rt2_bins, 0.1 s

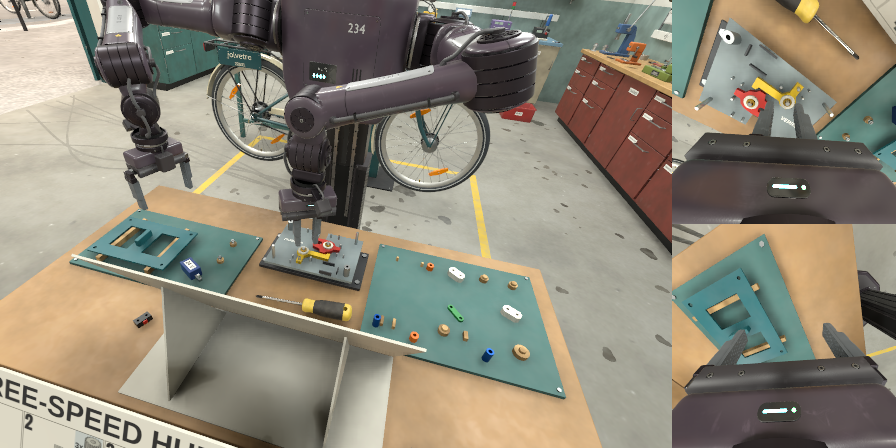R 350 -353 95, -1 0 -100, -94 34 1, 110. L 379 9 76, 0 0 -100, 50 -86 0, 28. Base. Camera 905 165 548, -78 -14 -61, -24 97 8

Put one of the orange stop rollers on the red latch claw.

0 128 128 128 128 128 128 0 124 144 130 128 128 137 183 128 128 128
